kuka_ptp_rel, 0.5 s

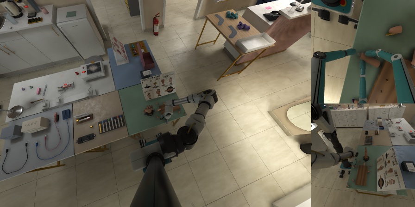R joints 73 59 -121 114 -121 53 -98, 292 -247 27, -1 2 -100, 97 -25 -2, 24, tips 0 -27 199, 12 7 200, -13 6 200. Torso joints 514. Base. Camera 31 -29 1235, 37 -13 -92, -34 -94 0

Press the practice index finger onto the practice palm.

PTP_REL {A1 -8.40, A2 6.13, A3 6.10, A4 -5.90, A5 38.83, A6 -18.53, A7 -10.81}
GRIP(9.4)
